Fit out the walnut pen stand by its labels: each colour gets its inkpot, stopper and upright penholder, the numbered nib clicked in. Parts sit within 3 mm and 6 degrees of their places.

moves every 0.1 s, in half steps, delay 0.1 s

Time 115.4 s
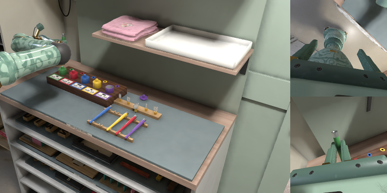C531 R405634594572513568568500427013e416612508 L331601515499600500599501490110e259556515

R500558510e475524508
R502546500
R502524499
hold
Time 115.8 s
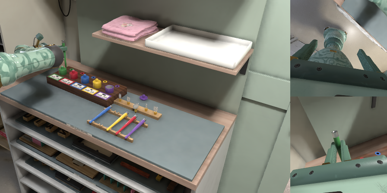C531 R405643596572510568569499427013e413616509 L331601515499600500599501490110e259556515

hold
hold
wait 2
R502502499
hold
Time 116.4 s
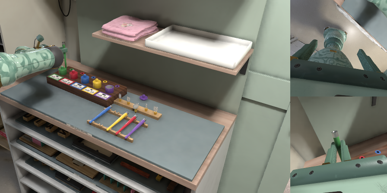C531 R405644596572511568569499427013e413616509 L331601515500600500599501490110e259556515

hold
hold
R508500508
R520500517
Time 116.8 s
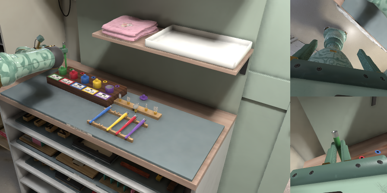C531 R405644596572511568569499427013e413616509 L331601515500600500599501490110e259556515

R525502523
R523502522
R513504514
R505504503
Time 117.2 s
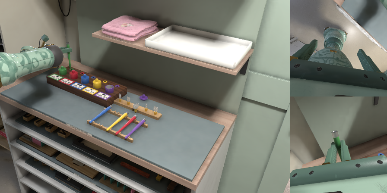C531 R410645600573511568568499427013e412615510 L331601515499600500599501490110e259556515

R500508498
R500510498
R500512500
R500512500
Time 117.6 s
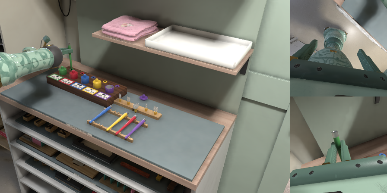C531 R411647601572511568569499427013e411616510 L331601515499600500599501490110e259556515

R499508498
hold
hold
hold
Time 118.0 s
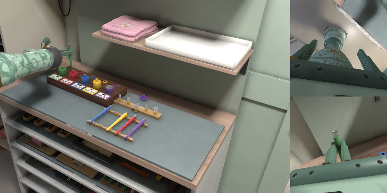C531 R411649601573510568568499427013e411617509 L331601515499600500599501490110e259556515

hold
hold
R498498500
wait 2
R498516500
R498534500
R498536500
R499524498
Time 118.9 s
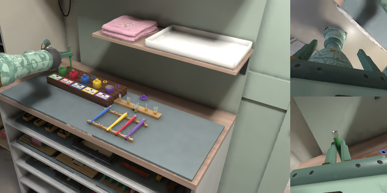C531 R411654601573510568568498427013e409620510 L331601515499600500599501490110e259556515

R499512498
hold
hold
hold
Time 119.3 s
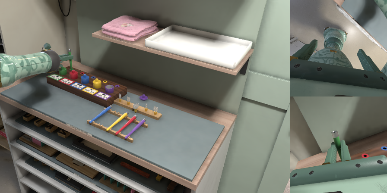C531 R411655600573510568568499427013e409621509 L331601515500600500599501490110e259556515

R498500500500500502518
hold
hold
hold
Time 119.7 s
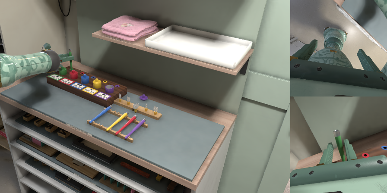C531 R410656601573511568568499427031e408621510 L331601515500600500599501490110e259556515

hold
hold
R494494492
R482486481
